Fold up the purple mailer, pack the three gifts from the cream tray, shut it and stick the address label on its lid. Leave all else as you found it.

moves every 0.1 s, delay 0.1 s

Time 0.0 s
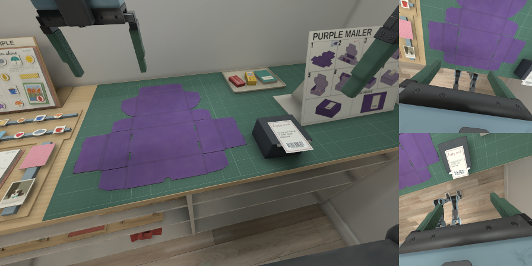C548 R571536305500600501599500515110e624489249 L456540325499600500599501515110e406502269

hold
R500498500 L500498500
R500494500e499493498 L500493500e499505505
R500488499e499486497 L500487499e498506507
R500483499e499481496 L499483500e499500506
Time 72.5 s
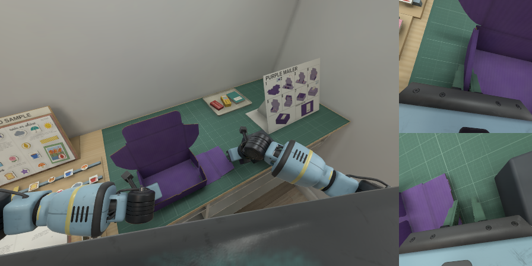C548 R538658354478590538594508534028e607601282 L446655312472582551589503545009e389588271

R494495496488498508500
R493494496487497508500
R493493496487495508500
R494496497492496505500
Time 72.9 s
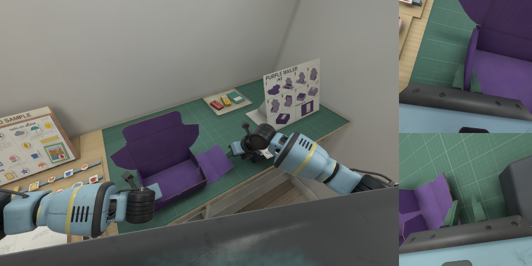C548 R537655353467592523591524534029e607599285 L446655312472582551589503545009e389588271

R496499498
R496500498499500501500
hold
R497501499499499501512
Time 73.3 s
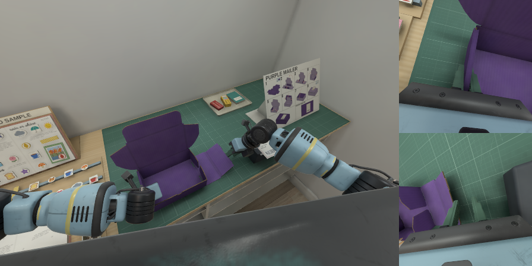C548 R536653353463591516589530534029e607598286 L446655312472582551589503545009e389588271

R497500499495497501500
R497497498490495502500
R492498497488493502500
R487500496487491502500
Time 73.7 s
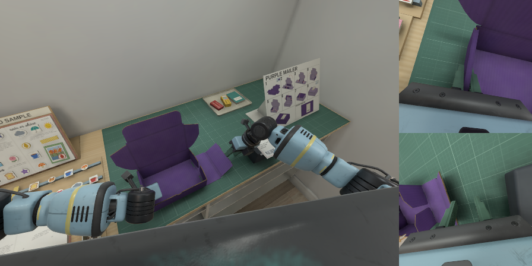C548 R536653352461592508587534535040e605598289 L446655312472582551589503545009e389588271

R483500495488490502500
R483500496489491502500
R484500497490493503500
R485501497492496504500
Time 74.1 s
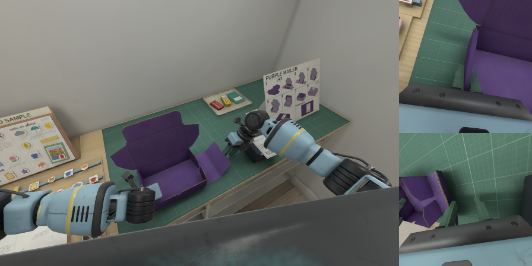C548 R530652350458590486581544539041e596597295 L446655312472582551589503545009e389588271

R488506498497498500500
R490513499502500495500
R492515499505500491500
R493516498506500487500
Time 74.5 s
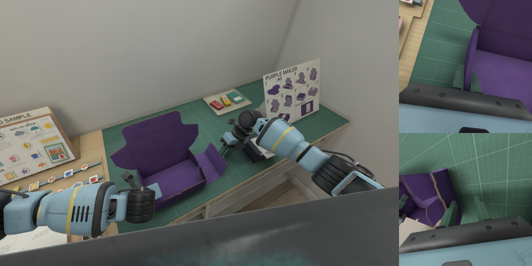C548 R526654350461590481580544540041e590598298 L446655312472582550589503546009e389588271

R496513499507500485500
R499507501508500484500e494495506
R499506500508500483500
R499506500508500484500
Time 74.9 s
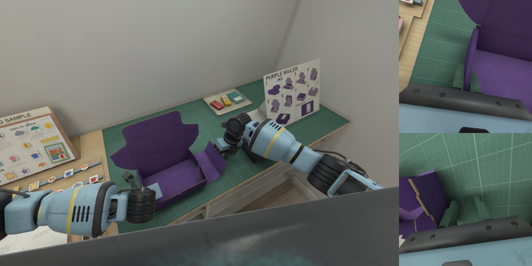C548 R525659349479597489587523544041e588597299 L446655312472582550589503546009e389588271

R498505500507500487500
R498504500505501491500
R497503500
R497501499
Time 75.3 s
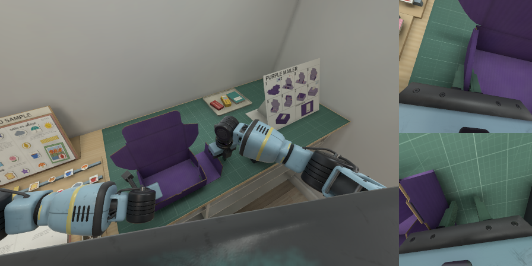C548 R524661349499600499589501545040e584596301 L446655312472582550589503546009e389588271

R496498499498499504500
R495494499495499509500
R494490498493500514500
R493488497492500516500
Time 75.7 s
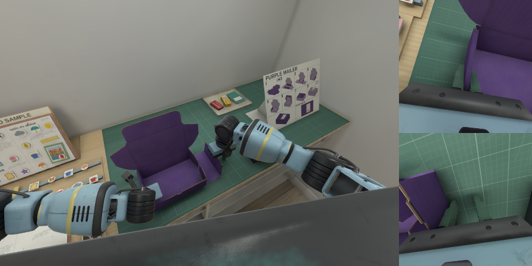C548 R523659348491600495589510545040e586596301 L446655312472582550589503546009e389588271

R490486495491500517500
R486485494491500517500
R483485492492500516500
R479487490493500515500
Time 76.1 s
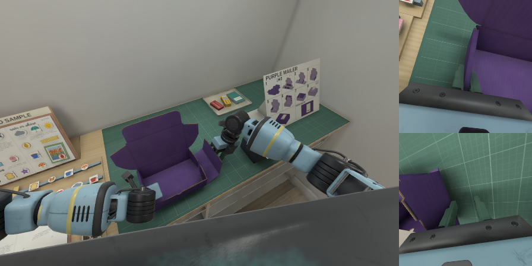C548 R519653346470594485584534542040e588597299 L446655312472582550589503546009e389588271

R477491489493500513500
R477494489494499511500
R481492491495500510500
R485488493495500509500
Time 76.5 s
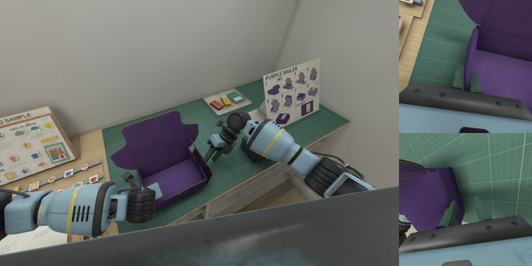C548 R510649342452584476575554538041e586600297 L446655312472582550589503546009e389588271

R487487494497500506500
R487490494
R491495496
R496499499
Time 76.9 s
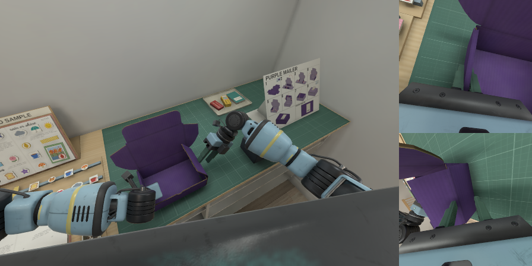C548 R503643338445579473570562535041e585601297 L446655312472582550589503546009e389588271

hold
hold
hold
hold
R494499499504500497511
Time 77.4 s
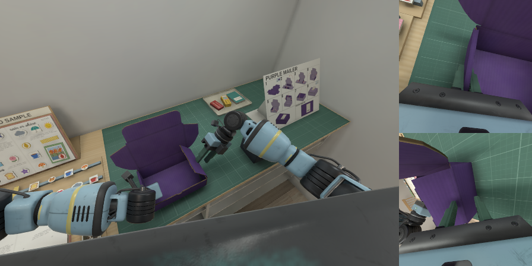C548 R503643338445579473570562535041e585601297 L446655312472582550589503546009e389588271

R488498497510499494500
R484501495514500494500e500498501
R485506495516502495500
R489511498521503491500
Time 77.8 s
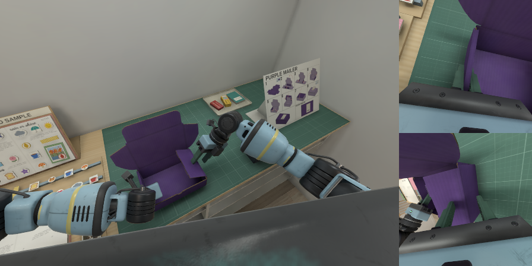C548 R498643337451585483574552543052e584601298 L446655312472582550589503546009e389588271

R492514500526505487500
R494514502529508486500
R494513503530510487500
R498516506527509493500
